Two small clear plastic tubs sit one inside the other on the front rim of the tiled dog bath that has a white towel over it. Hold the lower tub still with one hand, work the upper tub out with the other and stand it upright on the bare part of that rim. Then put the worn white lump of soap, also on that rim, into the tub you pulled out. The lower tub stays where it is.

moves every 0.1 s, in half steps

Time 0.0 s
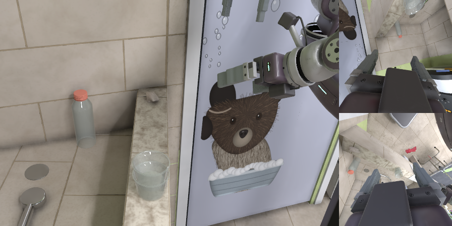C534 R553585488490596474577491437094e616492499 L539593412443558558418462458094e600500394

hold
R498504496500494502500 L496508500494502500500
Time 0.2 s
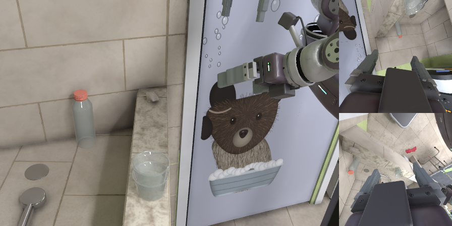C534 R552585488490596474577491437094e616492499 L539594412443558558418462458094e600500394

R490510488500482508500 L488522500486504500500
R479518476500466514500 L478540499474508501500
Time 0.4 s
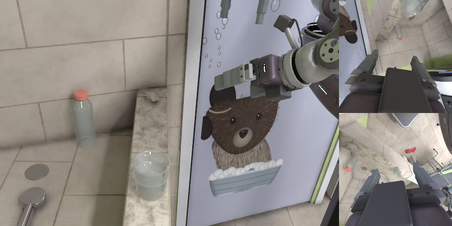C534 R551587486489596473582494444094e615492499 L537597412444562556417459462094e599500394

R473528465498452518500 L470558497464512501500
R467534459501444522500 L464570495454518499500
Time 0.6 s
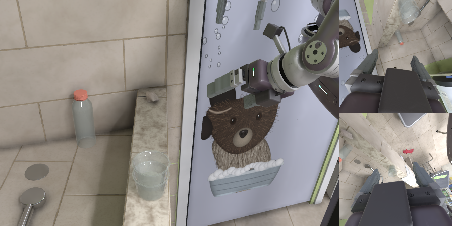C534 R548590482488595471592500460094e611493499 L533603412447569549416454473094e595502395

R463536457501440526500 L462576495450520497500
R463536455501438528500 L466576495448522495500
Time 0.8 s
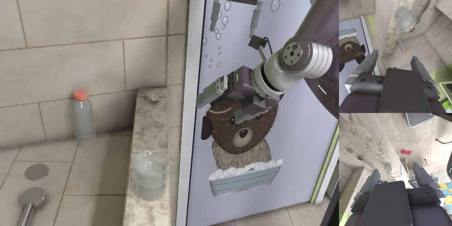C534 R544594477486594469598509481094e606493499 L529611411451577540413452488094e590505396

R465536455501438528500 L470576493448522495500
R465534455501440530500 L474572493450524493500
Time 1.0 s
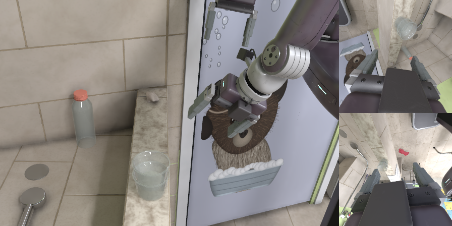C534 R540598472484593466598519503094e600495497 L525619411455585529412452504094e584509398

R467534455503442530500 L478568493452526491500
R465534455505440532500 L482566492452528489500
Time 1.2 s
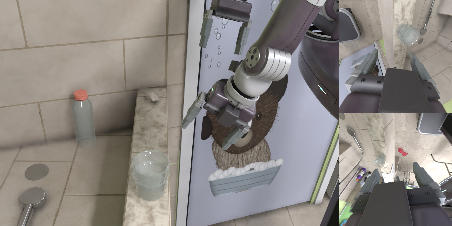C534 R536602468481591464593529524094e594497496 L523627410461590518412458520094e579513401

R465534455505440532500 L482564492452530489500
R467532459503446530500 L482556494460530499500
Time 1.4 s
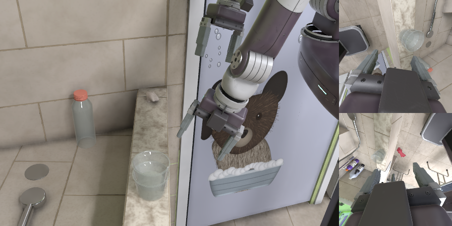C534 R532606463479590462582538544094e589500494 L521634409466594507413466537094e573517404

R473526467503456526500 L484542498474526511500
R481520470503462524500 L488534498482524518500
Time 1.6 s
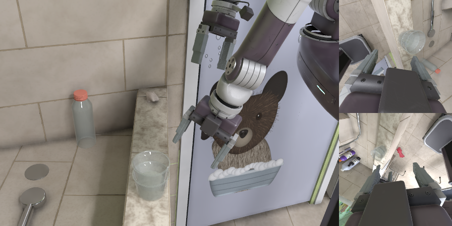C534 R529609460478589459571543555094e586502493 L518638409462592503419465547094e574523406

R481520468505462524500 L490532498485526522500
R477524467507458526500 L492528500487522522500
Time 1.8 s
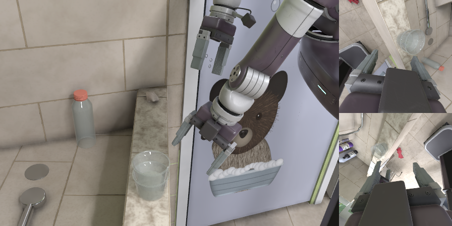C534 R527611456476587458558548566094e583505491 L517642409455589502427462556094e580531406

R473524467505458526500 L496514500492512514500
R481516478502472518500 L498504500498504506500
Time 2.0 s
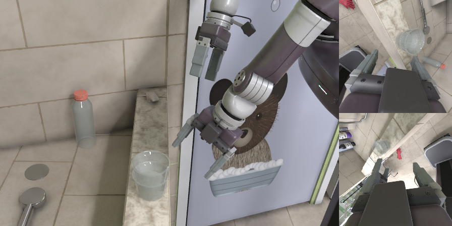C534 R525614453475586456544551574094e580509490 L517643409451587501430460559094e585537406

hold
hold
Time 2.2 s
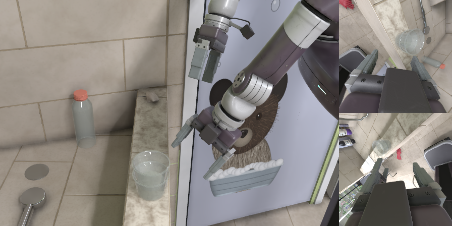C534 R524614453474586456542551575094e580510489 L516643409451587502430460559094e586537406

hold
hold
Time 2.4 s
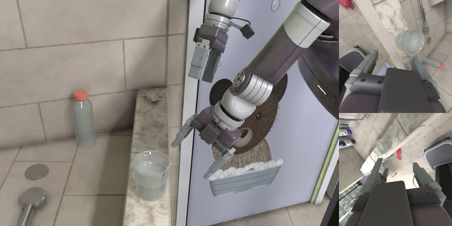C534 R524614453474586456542551575094e580510489 L517643409451587502430460559094e586537406

hold
R502498500 L502496500
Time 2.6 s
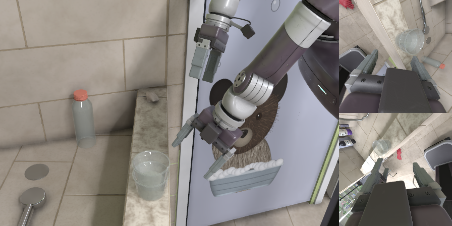C534 R524614453474586456542551575094e580510490 L517643409451587502430460559094e586537406

R504498500 L504496500
hold
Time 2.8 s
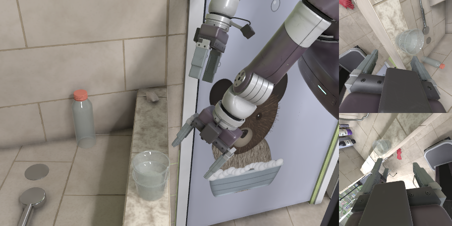C534 R524614453474586456542551575094e580510489 L517643409451587502430460559094e586537406

hold
hold
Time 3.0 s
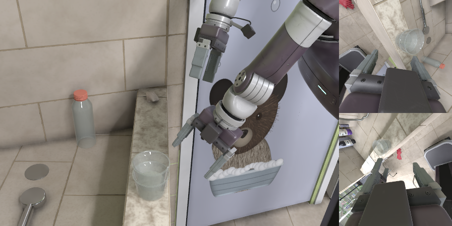C534 R524614453474586456542551575094e580510490 L517643409451587502430460559094e587537406

R496504492502492506500 L506502500488502498500
R488512484506482514500 L508508496476506495500
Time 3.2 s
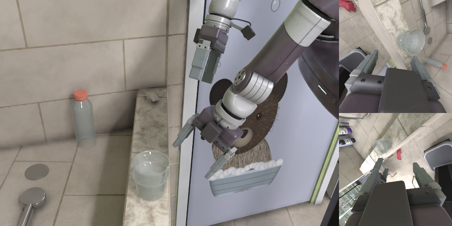C534 R524615451474586456538552577094e580510489 L517643409452588497430463562094e586537407

R479520474509470524500e494512492 L510514492460512495500e475502529
R471528465511460532500e490514490 L512520490448516499500e473512537
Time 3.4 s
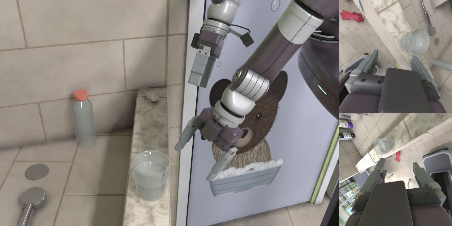C534 R521617448471585455523552582094e579512488 L518645408453587486433475570094e584537409

R467532459513454534500 L508520492444524509500
R467534457515450536500 L504520492446532519500
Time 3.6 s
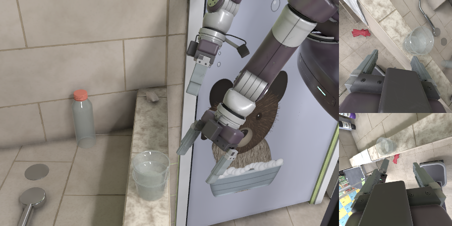C534 R517621444469583454502549587094e576517485 L518647407447581474441488580094e582540413

R469532457513450538500e492532488 L502518494457540529500e489542524
R469530457513450540500 L498520500467546533500
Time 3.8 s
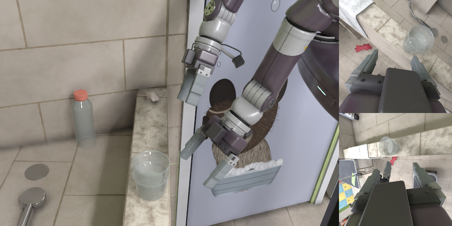C534 R514625440466581452480543588094e574522483 L518649407435570471455495589094e582544416

R465532455513450540500 L492522508479550537500
R465534455513450540500 L490526510487554538500
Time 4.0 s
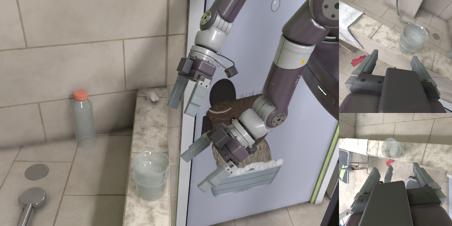C534 R510629435464579450458534584094e572528481 L517652408422559480472497596094e579549416

R467534457513452538500 L488528514497554540500
R469532455513452538500 L486530514501552542500
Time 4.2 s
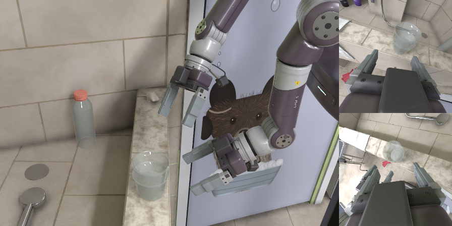C534 R506632430463576447440524577094e571535479 L515655409412547495492495600094e574557412

R469530457513454536500 L482532512499544546500
R473528461513456534500 L478532509497534548500
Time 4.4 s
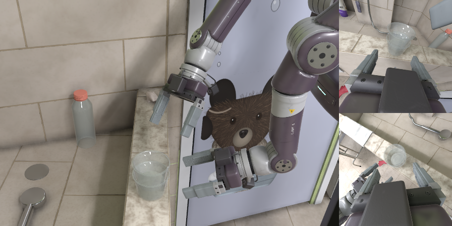C534 R503636425462574445426512566094e569541478 L513658411406532509508496600094e571569407

R479520470509466528500 L480528502495518540500
R488514480506476520500 L486520498495506530500
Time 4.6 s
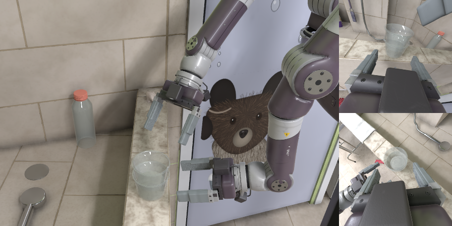C534 R501638422462573443418503558094e568546477 L510661411403519514514498599094e571580403

R494504490e496514496 L494510498496502518500e452546493
R500500500500496504500
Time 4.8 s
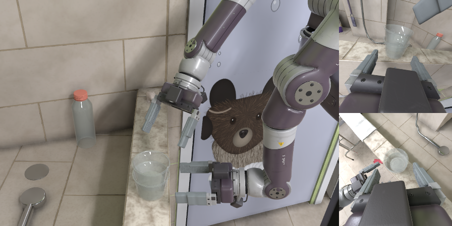C534 R500639421462572442416500555094e567548476 L510662411402514514514500599094e568586403

hold
hold
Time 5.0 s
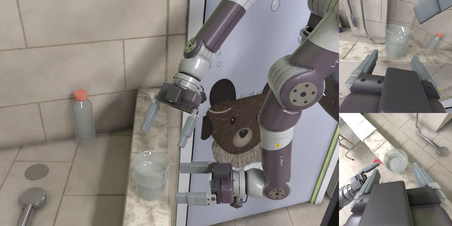C534 R500639422462572442416500555094e567548476 L510662411402514514514500599094e565586402

R504498500 L502498500
hold
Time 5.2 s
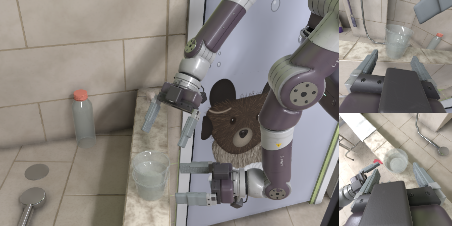C534 R500639421462572442416500555094e567548476 L510662411402514514514500599094e565586402

R498506494 L492500502500498504500
R490518486 L476502505500498510500
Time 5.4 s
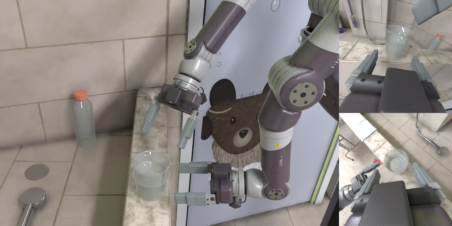C534 R500640420462572442416500555094e567549476 L508662411402512513514500599094e565587403

R483534474 L458504507502500512500
R477544465 L444504509502500512500
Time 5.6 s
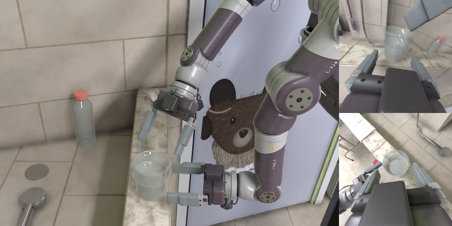C534 R498644417462572442416500555094e565553474 L503663412401507514514500599094e564590403

R477546463500500500500 L440504509500500510500
R479540466 L446502509500500506500
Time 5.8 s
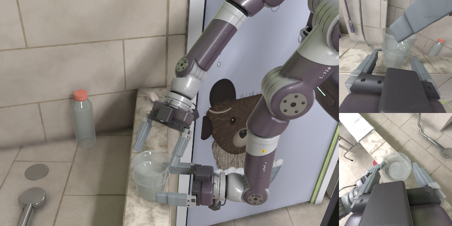C534 R495649413462572442416500554094e562558471 L496664413401504514514500599094e563593404

R483532472 L456500507
R487528476 L464500507
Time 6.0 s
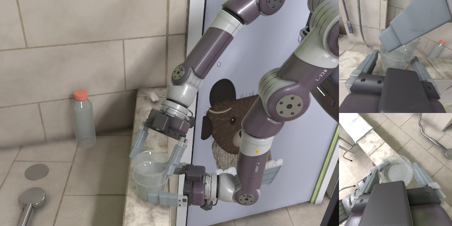C534 R493653410462572442416500554094e560562469 L492664413401503514514500599094e562595405

R492518482 L474498505
R498508492
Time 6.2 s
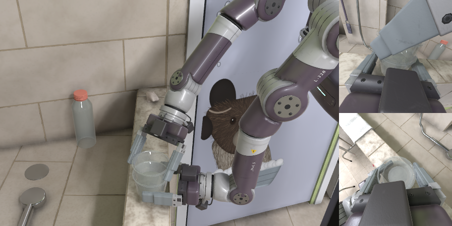C534 R492654409462572442416500555094e559565467 L489664413401503514514500599094e561595405

hold
L502498502
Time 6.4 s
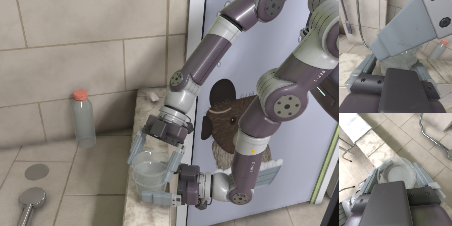C534 R492655408462572442416500555094e559566467 L489664413401504514514500599094e561595405

R502498502500500500491 L502498502500500500491
hold
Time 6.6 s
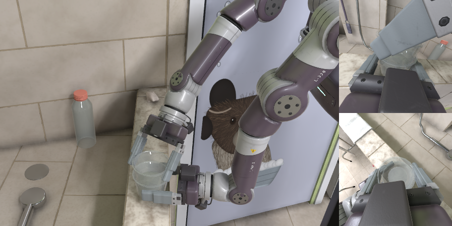C534 R492655408462572442416500555088e559566467 L489664414401504514514500599085e561595405

R502498502500500500491 L502498502500500500491
hold
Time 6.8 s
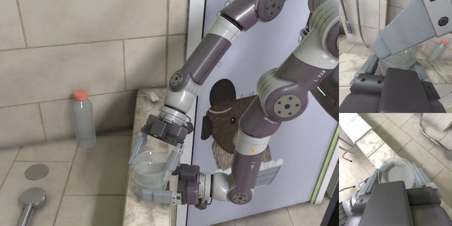C534 R492655408462572442416500555086e559566467 L489664414401504514514500599083e561595405

hold
L502498502500498500491
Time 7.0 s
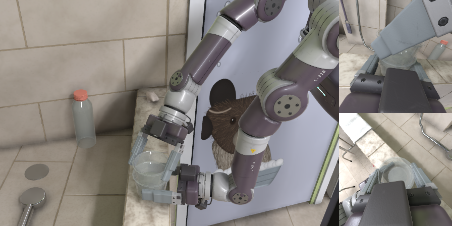C534 R492655408462572442416500554086e559566467 L489664414401504514514500599082e561595405

R502498502500500500491
hold
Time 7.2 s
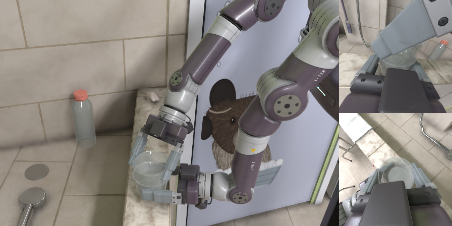C534 R492655409463572442416500554085e559566467 L489664414401504513513500599082e561595406

hold
R502498502 L502502500
L502508500
